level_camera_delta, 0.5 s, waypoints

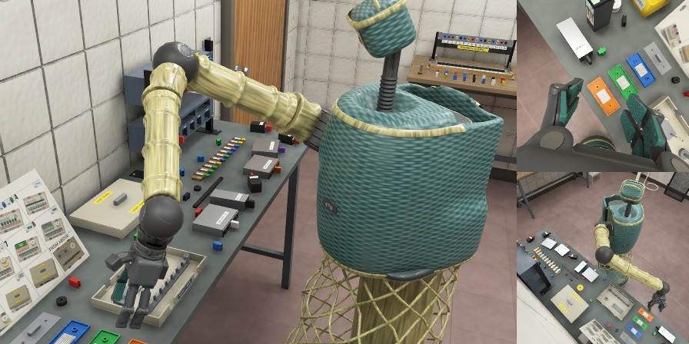R -253 787 860, -35 93 -12, -34 0 94, 74. Base. Camera 1851, 2 46 89, 100 -4 0

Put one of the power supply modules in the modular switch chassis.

R459540442500460500500 B500500500
